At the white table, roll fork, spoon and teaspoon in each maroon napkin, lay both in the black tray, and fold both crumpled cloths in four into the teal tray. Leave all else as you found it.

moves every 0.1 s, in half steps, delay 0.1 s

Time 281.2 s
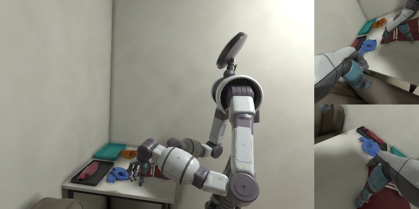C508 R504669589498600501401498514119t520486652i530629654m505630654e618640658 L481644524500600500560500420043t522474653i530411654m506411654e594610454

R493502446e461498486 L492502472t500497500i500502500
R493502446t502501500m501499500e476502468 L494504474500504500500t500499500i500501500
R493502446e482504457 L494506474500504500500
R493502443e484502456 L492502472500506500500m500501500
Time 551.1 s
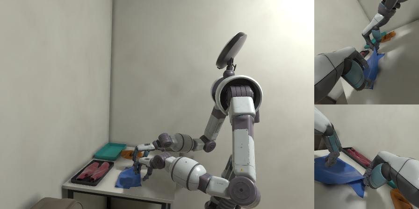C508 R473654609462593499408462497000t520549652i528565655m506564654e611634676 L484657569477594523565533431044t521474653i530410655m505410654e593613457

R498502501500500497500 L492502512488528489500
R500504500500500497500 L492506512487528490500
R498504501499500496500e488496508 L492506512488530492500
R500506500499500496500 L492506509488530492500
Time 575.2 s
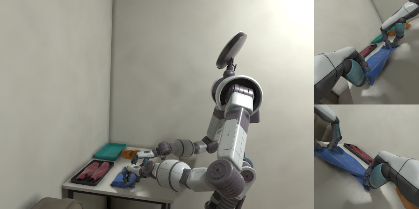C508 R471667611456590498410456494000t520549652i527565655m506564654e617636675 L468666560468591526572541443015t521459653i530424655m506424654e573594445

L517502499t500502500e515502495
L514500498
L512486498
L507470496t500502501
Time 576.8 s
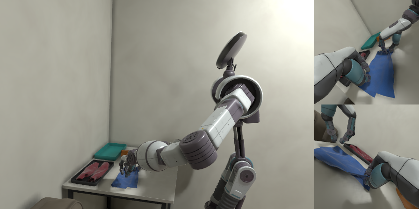C508 R471667611456590498410456494000t520549652i527565655m506564654e617636674 L457654566487597523547526416010t522456653i530427655m506426655e540566447

L458514528496524498500t500501500
L462520527497522497500
L468520524499518498500
L477516519499514498500
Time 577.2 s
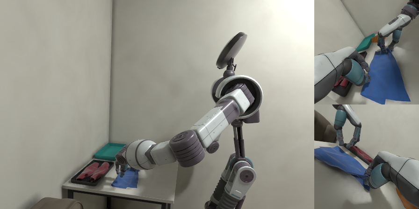C508 R471667611456590498410456494000t520549652i527565655m506564654e617636674 L450657572492597523534524409010t522457653i530427655m506426655e534571457

L488508510
hold
L500502500
hold
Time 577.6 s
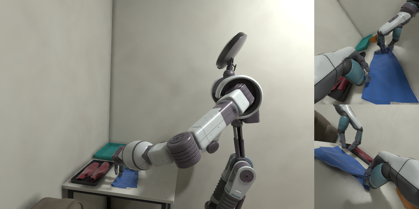C508 R471667611456590498410456494000t520549652i527565655m506564654e617636674 L449658573493597523533524409010t522457653i530427655m506426655e532573459

hold
hold
L504512505
L509522508
L512530511
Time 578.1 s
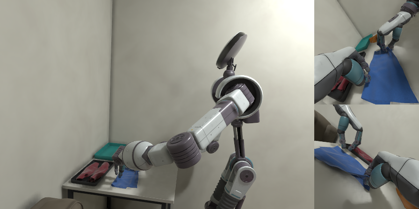C508 R471667611456590498410456494000t520549652i527565655m506564654e617636674 L450659573493597523533524409010t522457653i530427655m506426655e533574460

L509526508
L507524505
L503518500e498506504
L500516500e498504504
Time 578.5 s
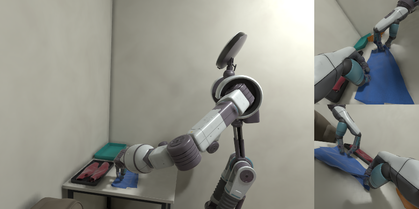C508 R471667611456590498410456494000t520549652i527565655m506564654e617636674 L451665575493597523533524409010t522457653i530427655m506426655e533577461

L498514501
hold
L500506500
hold
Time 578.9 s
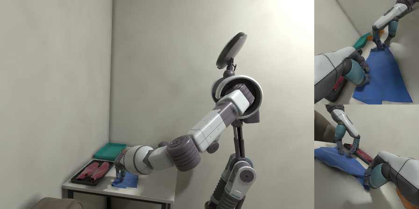C508 R471667611456590498410456494000t520549652i527565655m506564654e617636674 L451666575493597523533524409009t522456653i530427655m506426655e533577462

hold
R498504491 L499504493
R497504484 L497504484t499502501
R495504475 L495504475t499503501
R494504471 L495504470
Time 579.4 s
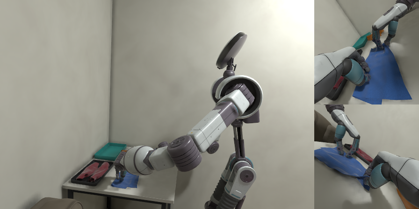C508 R471667609456590498410456494000t520549652i527565655m506564654e617636672 L451666572493597523533524409008t522455653i530427655m506426655e534577461

R494504465 L496504467t499504502
R494504465 L494504465t499505502
R494504468 L494506465
R494504468 L494506465t499506501
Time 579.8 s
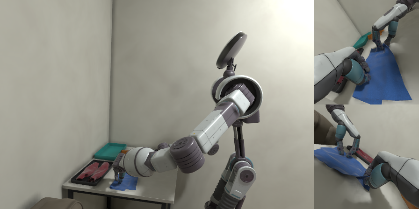C508 R470667602456590498410456494000t520549652i527565655m506564654e615638666 L450666566493597523533524409008t522455653i530427655m506426655e537578458

R496504467e490504479 L494506465
R496504467 L494506465t499507501
R496504467 L496506467e508496488
R496504467 L494506465t499507501e507494489
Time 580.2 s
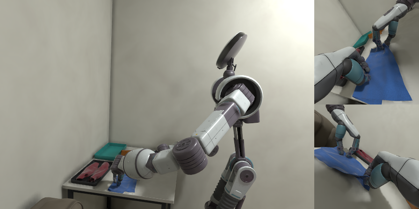C508 R469667596456590498410456494000t520549652i527565655m506564654e613639662 L449666559493597523533524409009t521456653i530427655m506426655e539577455

R493504467 L494506465
R493502467 L494506465
R495502470 L494508468
R497502471 L495508470
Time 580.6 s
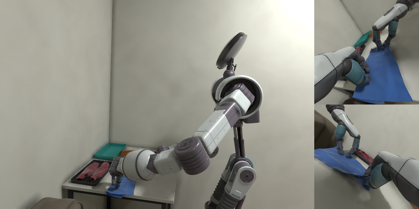C508 R468667589456590498410456494000t520549652i527565655m506564654e612639656 L448666553493597523533524409010t521457653i530427655m506426655e540577453

R496502477498500501500 L498506476
R496502483 L499508480t500507501
hold
hold
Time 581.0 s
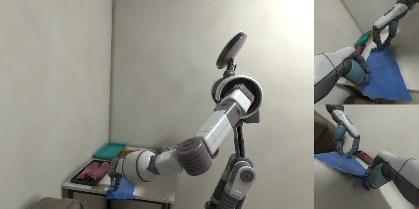C508 R468667586456590498411456494000t520549652i527565655m506564654e611640653 L448666550493597523533524409010t522457653i530427655m506426655e542577452

L500506497
Lt499506502
Lt499506502
hold
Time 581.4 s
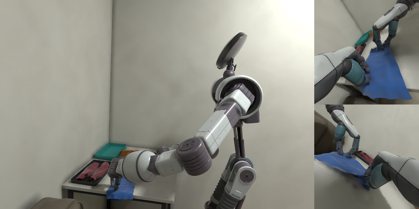C508 R468667586456590497411456494000t520549652i527565655m506564654e611640653 L448666550493597523533524409011t522457653i530427655m506426655e542576452

hold
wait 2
L500496497503498503500t499507501i500499500m500499500
L502482493508496503500t499508501i500498500
L505468490512496505500t499509501i500496500m500496500
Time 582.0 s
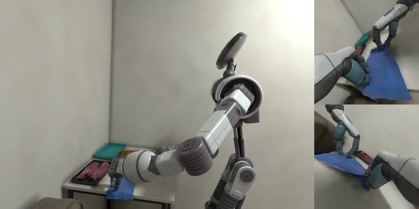C508 R468667586456590497411456494000t520549652i527565655m506564654e611640653 L448664549491596525534527410017t521463654i530426655m506426655e543576451

L508460491515494505500t500499500i500499500m500499500
L511466488515494505500t501499499i500496500m500496500
L512474487515494505500t501496499i500499500m500499500e536504475
L514488483516494507500t501501499i500495500m500495500e543514479
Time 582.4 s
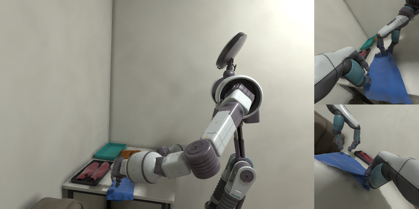C508 R468667586456590497411456494000t520549652i527565655m506564654e611640653 L450657547486593535536537414021t521463654i530422655m506422655e550577446

L517498480518494509500t500499500i500499500m500499500e551526483
L522504473521492509500t500503500i500496500m500496500e561534485
L528506465521492509500t500501500i500499500m500499500e568540487
L529506460519494510500t500505500i500496500m500496500e577548492
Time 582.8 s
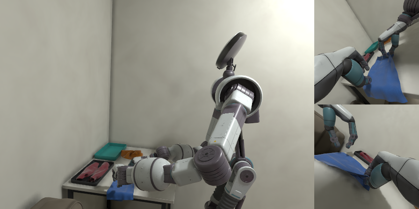C508 R467667586456590497411456494000t520549652i527565655m506564654e611640653 L454656541477585547537552423026t521465653i530419655m506419655e562582442

L530508458519494510500t500501500i499500500m500499500e582558501
L533510461521494509500t500504500i500497500m500497500e585562507
L533510464521494509500t500501500i500499500m500499500e584564515
L529512470519494510500t500504500i500496500m500496500e580568526
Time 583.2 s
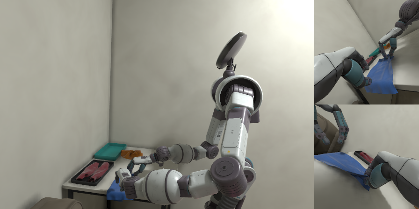C508 R468667586456590497411456494000t520549652i527565655m506564654e611640653 L460657534469576557536565433031t521468653i530417655m506416655e579594443

L527518477519492510500t500506500i500493500m500493500e578574539
L528538484519494510500t500509500i500490500m500491500e576588561
L528556489519494510500m500493500e567596582
L521560497515496508500i500496500e550586586
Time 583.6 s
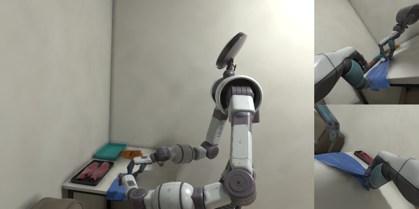C508 R468667586456590497411456494000t520549652i527565655m506564654e611640653 L465662531462566565534575443047t521475654i530408655m506408655e594611454

L514554504511496507500
L505540515
L501526523
L499510517500500500500
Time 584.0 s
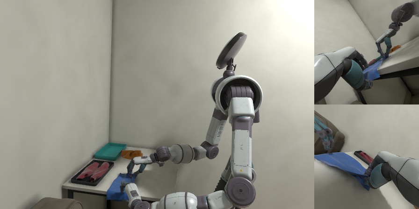C508 R468667586456590497411456494000t520549652i527565655m506564654e611640653 L466670533459562567532579447050t521477653i530407655m506407655e597620465

L501504507
hold
hold
L500504500
L498506501
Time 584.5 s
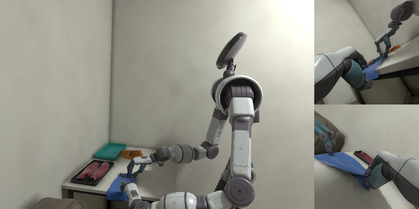C508 R468667586456590497411456494000t520549652i527565655m506564654e611640653 L466671534459562567532579447050t521477653i530407655m506407655e597620465

L498508501t501504500i500497500m500497500
L498508501t501501500i500499500m500499500
L500508503t500504500i500497500m500497500
L498506504t500501500i500499500m500499500
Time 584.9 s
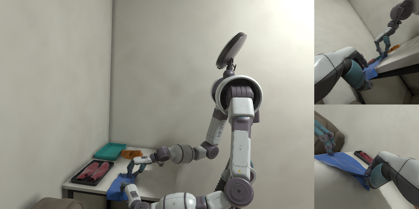C508 R468667586456590497411456494000t520549652i527565655m506564654e611640653 L466673534459562567532579448054t521479653i530405655m506405655e597621466

L500504506t500504500i500496500m500496500
L500504506t500501500i500499500m500499500
L499502508t500504500i500496500m500497500
L499500511t500504500i500497500m500497500
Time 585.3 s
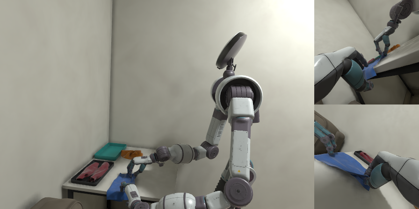C508 R468667586456590497411456494000t520549652i527565655m506564654e611640653 L466673536459562567533579448059t521481653i530402655m506402655e596621467

L501498517
L503500521t500502500
L501498517
L499494508e499496496
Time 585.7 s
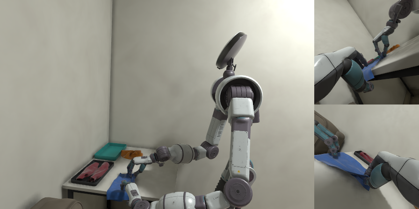C508 R468667586456590497411456494000t520549652i527565655m506564654e611640653 L466673539459562567533579447065t521485653i530400655m505399655e597622469

L500490500e499492490
L500486497t500499500e501494489
L500486497e502496490
L500486497m500501500e502494490
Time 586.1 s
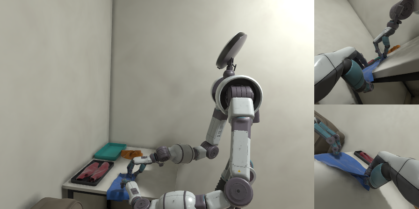C508 R468667586456590497411456494000t520549652i527565655m506564654e611640653 L466671539459562567533579447065t521484653i530400655m505399655e597621466

L499484496i500501500
L499484496t500498500i500502500m500502500
L499484496497500497500t500497500
L499482498493500495500t501493499i500504499m500502499
